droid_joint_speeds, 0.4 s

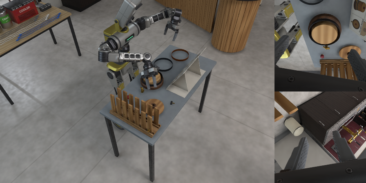R joints 126 41 -124 99 -122 82 -38, 583 -324 392, 63 -55 -56, 76 29 57, 46. L joints 94 71 -64 112 -58 107 124, 336 263 382, -11 -33 -94, 95 -31 0, 110. Torso joints 475. Base. Camera 1235 -1187 1499, -46 51 -73, 77 63 -6

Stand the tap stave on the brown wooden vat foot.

[-0.52, 0.28, 0.35, -0.59, 0.23, -0.49, 1.07, 0.63, 0.00, 0.00, 0.00, 0.00, 0.00, 0.00, 0.00, 0.00, 0.000, 0.000, 0.000, 0.000]
